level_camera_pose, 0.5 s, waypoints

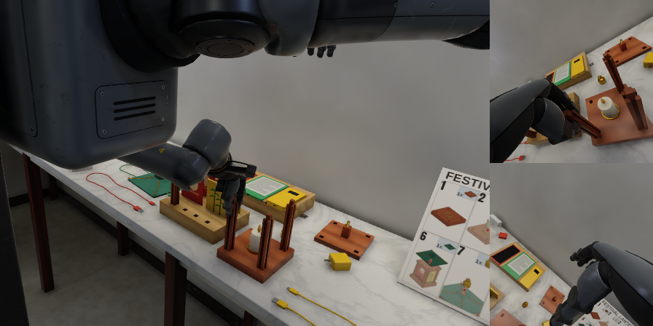R 141 35 810, 0 100 0, 53 0 85, 96, tips 17 -13 122, 29 106 123, 6 107 125, -18 107 121. L 9 396 722, 3 100 5, -34 5 -94, 6, tips 16 -32 123, 25 -59 125, 6 -50 124, -14 -43 56. Base. Camera 537, 4 36 93, 99 -10 0
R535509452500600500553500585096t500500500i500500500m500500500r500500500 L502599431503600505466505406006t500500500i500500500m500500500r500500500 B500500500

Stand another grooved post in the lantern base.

R535509453 L502600431503600504466505406011t500503500i500498500m500497500
